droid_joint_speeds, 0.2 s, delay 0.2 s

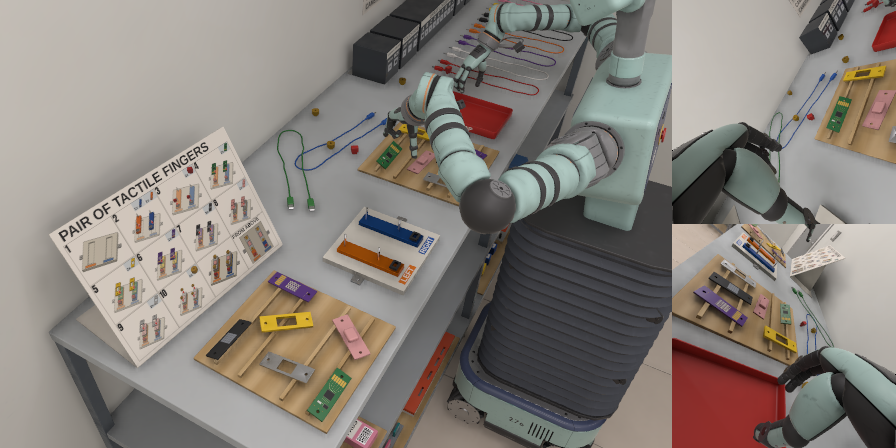R joints 44 81 -29 120 116 -71 5, 446 -237 951, 0 0 -100, 50 87 0, 47, tips 12 10 104, 17 69 105, 3 69 105. L joints 61 95 -31 128 111 -77 53, 446 257 1051, 0 0 -100, -91 42 0, 61, tips 13 10 103, 13 -89 104, 5 -37 66. Torso joints 209. Base. Camera 20 1318 1847, 35 -64 -68, -87 -49 1

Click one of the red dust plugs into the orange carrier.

[0.00, 0.00, 0.00, 0.00, 0.00, 0.00, 0.00, 0.38, 0.000, -0.043, 0.005, -0.010, 0.049, 0.002, 0.002, -0.090, -0.052, 0.00, 0.00, 0.00, 0.00, 0.00, 0.00, 0.00, 0.24, 0.000, 0.000, 0.000, 0.000, 0.000, 0.000, 0.000, 0.000, 0.000, 0.000, 0.000, 0.000, 0.00]
